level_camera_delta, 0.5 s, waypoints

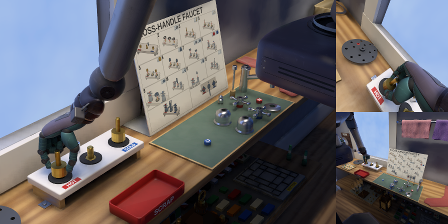R -241 650 967, -3 100 -9, -98 -1 22, 22, tips 16 21 124, 14 72 126, 6 44 69, -10 42 62, -22 40 55. Base. Camera 734, 1 47 88, 100 -1 0

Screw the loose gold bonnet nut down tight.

R500500500500500500487t479510500i521491499m500500500r500500500l500500500 B500500500
